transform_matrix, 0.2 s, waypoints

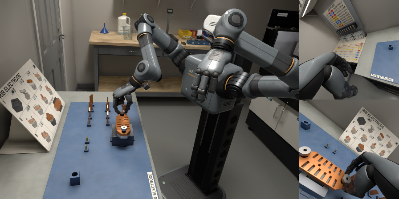R 547 -36 124, -1 2 -100, 92 -39 -2, 9, tips 15 28 123, 25 62 124, 6 45 64, -14 42 57. L 473 354 375, -1 1 -100, -88 -47 1, 35, tips 17 -21 124, 26 -72 125, 6 -72 124, -13 -40 67. Base. Camera 938 780 650, -49 -74 -45, -85 51 9
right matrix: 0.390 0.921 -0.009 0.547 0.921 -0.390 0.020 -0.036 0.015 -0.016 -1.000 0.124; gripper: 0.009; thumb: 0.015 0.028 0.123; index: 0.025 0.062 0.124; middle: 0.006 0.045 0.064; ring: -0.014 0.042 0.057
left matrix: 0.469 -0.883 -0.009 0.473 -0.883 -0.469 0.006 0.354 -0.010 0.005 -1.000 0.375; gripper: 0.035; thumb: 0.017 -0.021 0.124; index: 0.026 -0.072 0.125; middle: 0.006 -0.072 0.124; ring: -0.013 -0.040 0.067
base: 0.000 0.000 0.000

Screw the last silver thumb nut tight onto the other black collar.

right matrix: 0.766 0.643 -0.004 0.546 0.643 -0.766 0.005 -0.035 0.000 -0.006 -1.000 0.125; gripper: 0.000; thumb: 0.019 0.039 0.121; index: 0.024 0.053 0.121; ring: -0.013 0.042 0.057
left matrix: 0.469 -0.883 -0.009 0.474 -0.883 -0.469 0.005 0.355 -0.009 0.006 -1.000 0.375; thumb: 0.017 -0.021 0.123
